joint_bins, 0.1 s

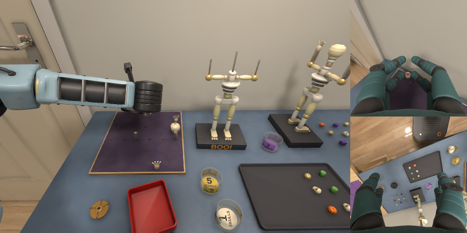R joints 162 45 -125 86 -45 116 125, 381 -280 298, 0 0 -100, 0 100 0, 112, tips 19 -66 131, 19 66 131, -19 66 131, -19 -66 131. L joints 124 50 -125 114 -136 97 20, 562 361 108, 58 70 -41, 77 -64 0, 10, tips 19 13 131, 19 -13 131, -19 -15 131, -19 12 131. Torso joints 449. Base. Head 20 37. Camera 134 29 403, 75 27 -61, 34 -94 0

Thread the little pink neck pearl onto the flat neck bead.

128 128 128 128 128 128 128 255 128 128 128 128 128 128 128 128 128 128 128 128 132 124 134 129 134 128 123 23 128 128 128 128 128 128 128 129 128 128 129 128 128 128 128 128 128 128
